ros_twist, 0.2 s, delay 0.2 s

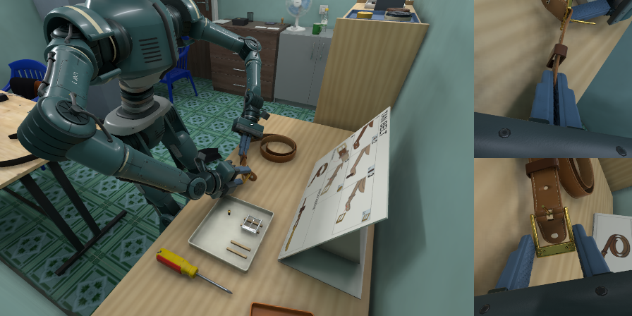R 454 -136 46, 36 83 -43, 38 29 88, 43. L 407 -17 41, 10 -81 -58, -78 -43 46, 3. Base. Camera 650 -655 568, -30 72 -63, 92 38 -1

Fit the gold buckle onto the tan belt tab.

right_twist: {linear: {x: 0.003, y: -0.002, z: -0.007}, angular: {x: 0.00, y: 0.00, z: 0.00}}
right_gripper: {position: 0.058}
left_twist: {linear: {x: 0.000, y: 0.002, z: -0.010}, angular: {x: 0.00, y: 0.00, z: 0.00}}
left_gripper: {position: 0.000}
cmd_vel: {linear: {x: 0.000, y: 0.000}, angular: {z: 0.00}}
